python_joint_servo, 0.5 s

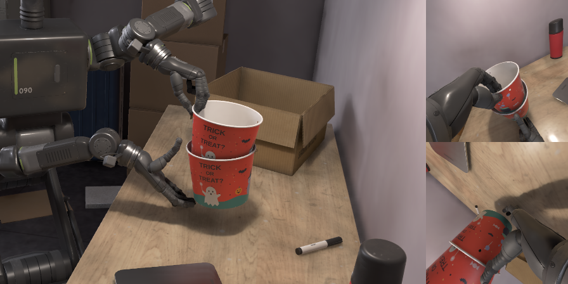R joints 59 -1 -60 79 -146 39 5, 583 231 942, 48 84 26, 23 16 -96, 96, tips 15 -36 107, 21 130 107, 4 130 108, -13 131 105, -31 124 85. L joints 136 35 -117 106 -115 94 -61, 565 240 1098, 37 11 -92, -56 -76 -32, 0, tips 15 -41 123, 23 -51 124, 6 -50 124, -10 -43 56, -22 -41 51. Torso joints 231. Camera 1668 -411 1556, -78 50 -39, 51 86 9
right.servo_j([1.029, -0.021, -1.056, 1.380, -2.545, 0.681, 0.087])
right.gripper.move(0.096)
right.move_thumb(0.015, -0.036, 0.107)
right.move_index(0.021, 0.130, 0.107)
right.move_middle(0.004, 0.130, 0.108)
right.move_ring(-0.013, 0.131, 0.105)
right.move_little(-0.031, 0.124, 0.085)
left.servo_j([2.377, 0.615, -2.044, 1.843, -2.004, 1.641, -1.073])
left.gripper.move(0.000)
left.move_thumb(0.015, -0.041, 0.123)
left.move_index(0.023, -0.051, 0.124)
left.move_middle(0.006, -0.050, 0.124)
left.move_ring(-0.010, -0.043, 0.056)
left.move_little(-0.022, -0.041, 0.051)
torso.move(0.231)

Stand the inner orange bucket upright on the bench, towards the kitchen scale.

right.servo_j([1.092, -0.029, -1.115, 1.335, -2.525, 0.647, 0.144])
right.move_index(0.021, 0.130, 0.106)
right.move_little(-0.031, 0.125, 0.084)
left.servo_j([2.376, 0.614, -2.045, 1.844, -2.006, 1.641, -1.071])
left.move_thumb(0.020, -0.067, 0.111)
left.move_index(0.019, -0.033, 0.115)
left.move_middle(0.005, -0.035, 0.114)
left.move_ring(-0.011, -0.043, 0.056)
